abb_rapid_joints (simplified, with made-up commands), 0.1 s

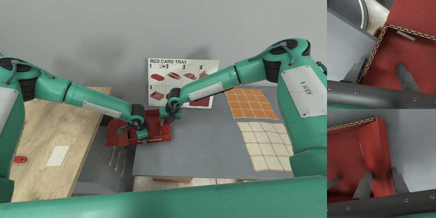R joints 95 22 -127 100 -87 43 -108, 535 -52 904, 0 20 -98, 4 -98 -20, 40. L joints 92 22 -128 108 -99 53 -166, 469 80 876, -3 -2 -100, 96 28 -3, 66. Torso joints 741. Base. Head -4 50. Camera 130 -6 1527, 64 -5 -77, -8 -100 0
T_ROB_R: MoveAbsJ [95.5,21.7,-127.3,100.2,-87.1,43.2,-107.8], v10, fine, tool0;
T_ROB_R: g_MoveTo 40.0;
T_ROB_L: MoveAbsJ [92.1,21.7,-127.6,108.0,-99.0,53.4,-165.8], v10, fine, tool0;
T_ROB_L: g_MoveTo 65.6;
Set_torso [740.8];
Set_base [0.0,0.0,0.0];
Set_head [-4.3,50.3];

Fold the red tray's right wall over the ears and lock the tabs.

T_ROB_R: MoveAbsJ [95.3,21.6,-126.7,100.0,-87.1,44.7,-107.7], v80, fine, tool0;
T_ROB_R: g_MoveTo 39.6;
T_ROB_L: MoveAbsJ [91.9,22.0,-127.5,107.5,-97.5,53.4,-167.2], v60, fine, tool0;
T_ROB_L: g_MoveTo 66.0;
Set_torso [735.4];
